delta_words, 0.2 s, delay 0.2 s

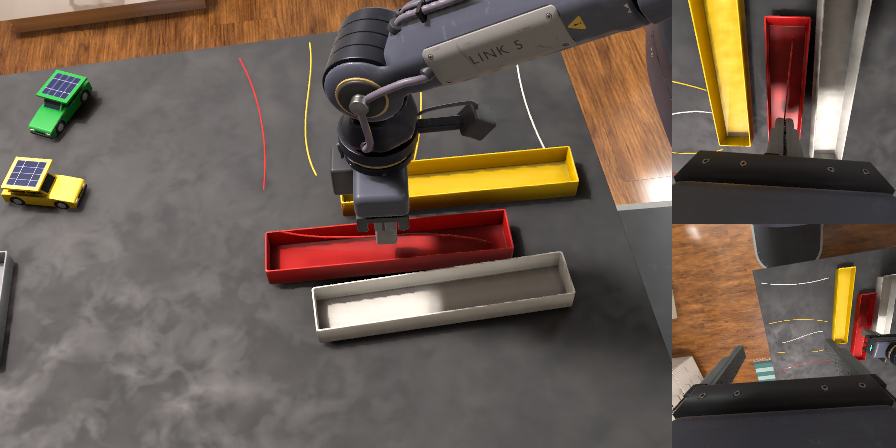R 63 456 776, 0 100 0, 3 0 -100, 110. L -14 696 498, 1 100 0, -1 0 -100, 1. Camera 739, -7 81 59, 100 9 0

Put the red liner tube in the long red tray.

R right 0 tipaway 0 L down 27 tipaway 0 open 2
